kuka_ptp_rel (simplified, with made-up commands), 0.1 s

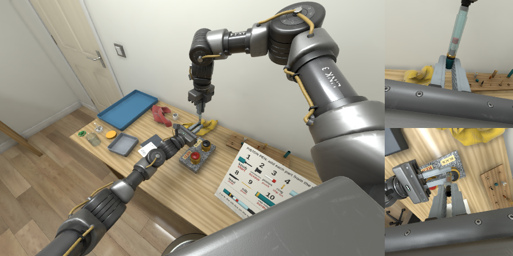R joints 108 23 -118 83 -71 18 -54, 599 -240 294, 0 0 -100, 38 -93 0, 10. L joints 39 -7 -60 55 -8 11 -152, 598 -237 193, 43 -90 -1, -90 -43 -1, 12. Torso joints 875. Base. Head -20 48. Camera 124 -27 749, 63 -23 -74, -34 -94 0

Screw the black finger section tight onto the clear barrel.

R: PTP_REL {A1 0.59, A2 -0.33, A3 -1.34, A4 0.12, A5 1.10, A6 0.72, A7 12.45}
R: GRIP(0.0)
L: PTP_REL {A1 -0.03, A2 0.02, A3 -0.01, A4 -0.02, A5 0.02, A6 0.06, A7 -0.01}
L: GRIP(0.3)
